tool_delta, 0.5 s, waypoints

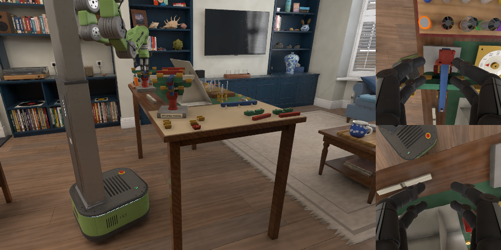R -303 156 1614, 0 100 0, -9 0 100, 41, tips 18 -29 147, 18 28 147, -18 29 146, -18 -28 146. L -399 123 1936, 0 100 0, 94 0 34, 44, tips 18 30 146, 18 -30 147, -18 -30 146, -18 30 146. Base. Camera 1158, 0 33 94, 100 1 0

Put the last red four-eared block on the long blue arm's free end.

R401498407500500508499t500500500m500499500r500500500 L523389526501501475501t500501501i500500500m500500500r500500500 B500500500
